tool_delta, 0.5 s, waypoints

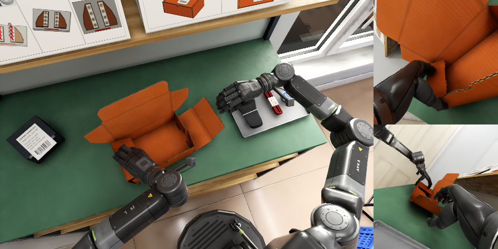R 165 712 360, -63 71 -30, -64 -70 -32, 57, tips 15 12 124, 21 83 126, 4 85 125, -12 84 122, -27 86 109. L -150 737 170, -41 91 5, 59 31 -74, 96, tips 15 11 123, 20 -98 126, 4 -105 125, -12 -104 122, -28 -103 103. Base. Camera 1652, 3 92 39, 100 -3 0

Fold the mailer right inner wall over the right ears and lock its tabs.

R503506558494502500499t501499500i500499500m500498500r500500500l500500500 L500507514493500500487t503495501i501495499m501530500r500500500l500500500 B500500500
